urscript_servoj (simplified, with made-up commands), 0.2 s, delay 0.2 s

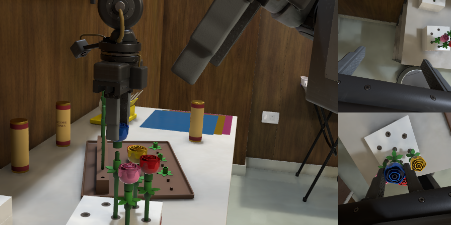R joints 113 1 -117 83 -66 26 19, 553 -40 237, 0 0 -100, -44 -90 0, 35. L joints -30 128 49 122 -56 15 134, 509 312 409, 45 -22 -87, -45 -89 0, 110. Torso joints 783. Base. Camera 617 683 451, -20 -95 -24, -98 19 6
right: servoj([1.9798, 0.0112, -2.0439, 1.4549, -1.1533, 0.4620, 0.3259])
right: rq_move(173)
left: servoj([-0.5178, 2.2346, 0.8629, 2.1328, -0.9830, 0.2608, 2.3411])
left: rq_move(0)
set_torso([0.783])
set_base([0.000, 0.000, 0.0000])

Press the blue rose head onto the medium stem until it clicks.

right: servoj([1.9624, 0.0108, -2.0485, 1.4557, -1.1461, 0.4449, 0.3284])
right: rq_move(255)
set_base([0.000, 0.000, -0.0004])
